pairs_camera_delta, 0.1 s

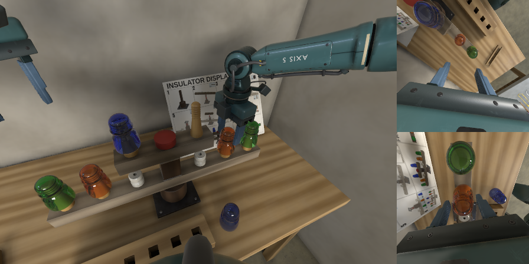R 91 6 517, -3 76 64, 55 55 -63, 59. L -300 -47 293, 0 77 64, -60 51 -61, 59. Base. Head 0 40. Camera 535, 0 -76 -64

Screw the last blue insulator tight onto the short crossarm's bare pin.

R: position x=+0 y=-23 z=-29 rotation rx=+0.0 ry=-2.7 rz=-2.3 | L: position x=+0 y=+0 z=+0 | base forward=+0 left=+0 turn_left=+0.0 | head pan=+0.2 tilt=+0.1
